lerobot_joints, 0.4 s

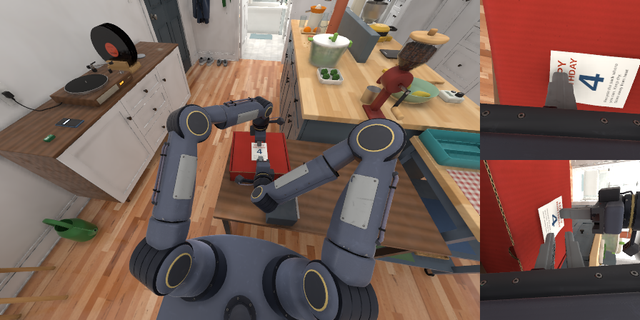R joints -4 55 36 132 34 -85 -136, 473 -15 133, 93 9 -34, 34 3 94, 13. L joints -14 61 17 59 -36 67 -47, 609 -3 97, 10 -5 -99, -99 -10 -9, 0. Torso joints 421. Base. Camera 46 11 687, 60 9 -79, 15 -99 0
{"right_j1.pos": -3.7, "right_j2.pos": 54.5, "right_j3.pos": 35.9, "right_j4.pos": 132.4, "right_j5.pos": 34.1, "right_j6.pos": -85.2, "right_j7.pos": -135.6, "right_grip.pos": 12, "left_j1.pos": -13.8, "left_j2.pos": 61.4, "left_j3.pos": 17.4, "left_j4.pos": 58.7, "left_j5.pos": -36.3, "left_j6.pos": 67.2, "left_j7.pos": -46.7, "left_grip.pos": 0, "t1.pos": 421.4, "forward.pos": 0.0, "left.pos": 0.0, "turn_left.pos": 0.0}

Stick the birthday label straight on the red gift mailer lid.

{"right_j1.pos": -4.5, "right_j2.pos": 51.6, "right_j3.pos": 38.5, "right_j4.pos": 135.8, "right_j5.pos": 38.5, "right_j6.pos": -86.8, "right_j7.pos": -135.1, "right_grip.pos": 30, "left_j1.pos": -13.9, "left_j2.pos": 60.6, "left_j3.pos": 17.4, "left_j4.pos": 59.6, "left_j5.pos": -36.3, "left_j6.pos": 66.9, "left_j7.pos": -46.4, "left_grip.pos": 2, "t1.pos": 421.9, "forward.pos": 0.0, "left.pos": 0.0, "turn_left.pos": 0.0}
